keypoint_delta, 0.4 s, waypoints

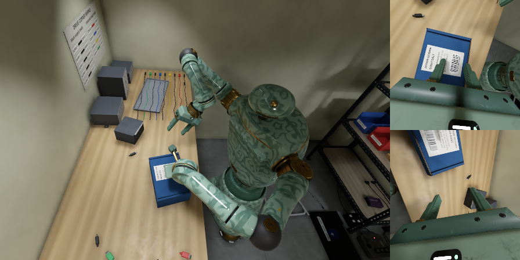R -15 673 625, -53 83 -16, -80 -55 -23, 70. L -9 741 469, -18 79 58, 96 0 28, 44. Base. Camera 1714, 8 73 68, 99 -10 0

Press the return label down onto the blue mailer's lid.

R500501497500499502500499502 L524459422518501505481501493 B500500500
